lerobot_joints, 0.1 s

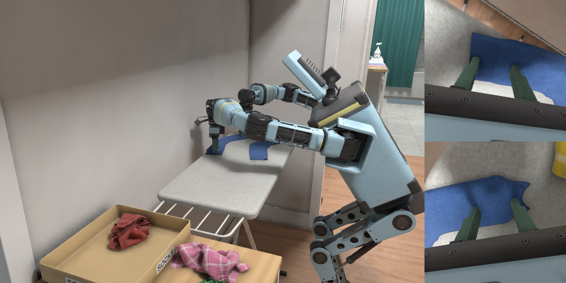R joints 138 32 -95 90 -78 92 -79, 562 -162 896, -1 1 -100, -70 -72 0, 52. L joints 135 15 -95 59 100 -93 56, 648 111 898, 1 -1 -100, 20 -98 1, 53. Torso joints 287. Base. Camera 168 1583 1466, 30 -90 -33, -95 -32 -1
{"right_j1.pos": 137.8, "right_j2.pos": 32.3, "right_j3.pos": -95.1, "right_j4.pos": 89.9, "right_j5.pos": -78.1, "right_j6.pos": 92.2, "right_j7.pos": -78.5, "right_grip.pos": 47, "left_j1.pos": 135.3, "left_j2.pos": 14.5, "left_j3.pos": -94.6, "left_j4.pos": 59.2, "left_j5.pos": 99.9, "left_j6.pos": -93.2, "left_j7.pos": 56.3, "left_grip.pos": 48, "t1.pos": 286.8, "forward.pos": 0.0, "left.pos": 0.0, "turn_left.pos": 0.0}

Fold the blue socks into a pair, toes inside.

{"right_j1.pos": 137.6, "right_j2.pos": 32.4, "right_j3.pos": -95.2, "right_j4.pos": 90.0, "right_j5.pos": -78.3, "right_j6.pos": 92.0, "right_j7.pos": -78.5, "right_grip.pos": 47, "left_j1.pos": 135.1, "left_j2.pos": 14.5, "left_j3.pos": -94.7, "left_j4.pos": 59.3, "left_j5.pos": 99.7, "left_j6.pos": -93.0, "left_j7.pos": 56.4, "left_grip.pos": 48, "t1.pos": 286.8, "forward.pos": 0.0, "left.pos": 0.0, "turn_left.pos": 0.0}
